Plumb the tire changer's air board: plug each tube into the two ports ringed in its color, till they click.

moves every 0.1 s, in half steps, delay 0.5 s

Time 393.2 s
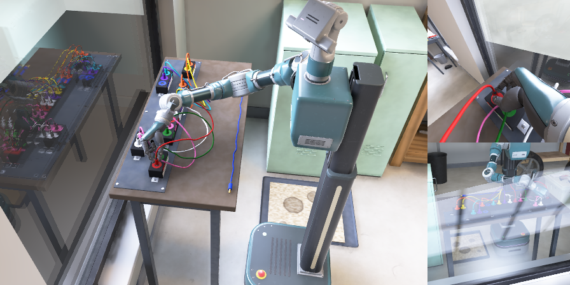C544 R445767504524569432406498465000t515536624i516557625m507545563r490543556l478542551e525743588

hold
R504516496t505539480
R502504498t504532485i506468483m500500502r500500501l500500501
R502502498t501514495i502486494m500499505r500500504l500500503
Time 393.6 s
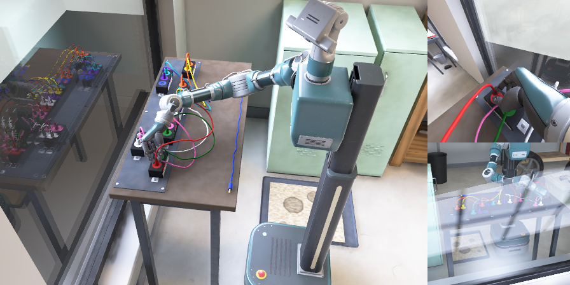C544 R445768504524569432406498465000t516536624i516557625m507545563r490543556l478542551e525744588

R504502498t500498500i499503500m500499509r500499506l501497506
R504500498t500495500i499506500m500499505r500498508l501498504
R502496498t500495500i499506500l500499503
R500488502t500496500m499500502r500499503l500500503
R499478508t500497500i500501500l501500504
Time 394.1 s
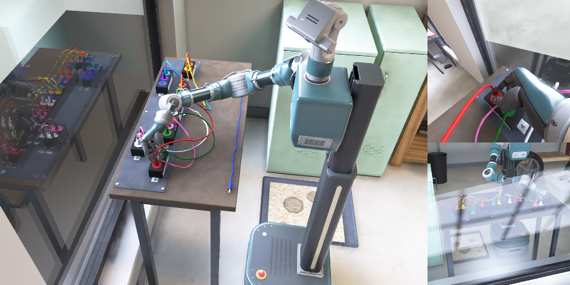C544 R445767504525569432406499465000t515536624i516557625m507545563r490543556l478542551e525743588

R496462518m500500502r500500501l501500504
R492448525t499499501m500500502l501500502
R494434517504490502500m500500502l500500499
R498424504511478505500t500502500
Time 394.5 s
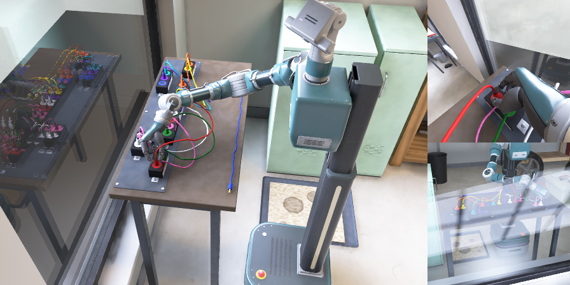C544 R445767503526569432407500464007t515531624i515562625m507544570r490541565l478540557e525743588

R501410492521460512500
R507404487530446519500
R526412479533438525500e443418473
R548434475531438529500
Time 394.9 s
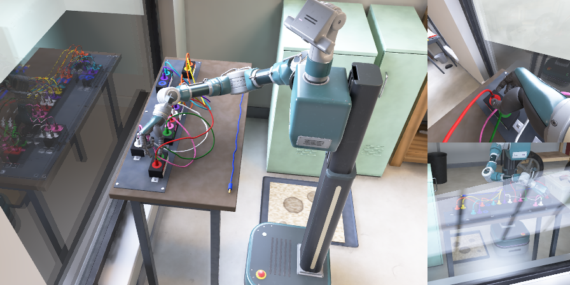C544 R444760507526569432407500464010t515528624i515564625m506543573r490541566l479539561e524740590

R568462471527436532500
R577482468523436534500
R579496466520436536500
R579498468514438539500
